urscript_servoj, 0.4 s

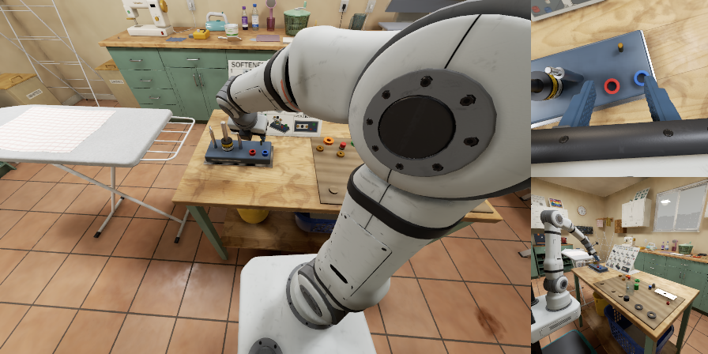R joints -30 1 117 -31 45 -114, 504 162 136, 48 -15 -87, -30 -96 0, 54. Torso joints 321. Base. Camera 0 147 527, 63 -3 -77, -5 -100 0
servoj([-0.5239, 0.0201, 2.0417, -0.5490, 0.7853, -1.9825])
rq_move(130)
set_torso([0.321])
set_base([0.000, 0.000, 0.0000])

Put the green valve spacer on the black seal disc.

servoj([-0.3017, 0.0120, 2.0882, -0.5547, 0.7306, -2.0130])
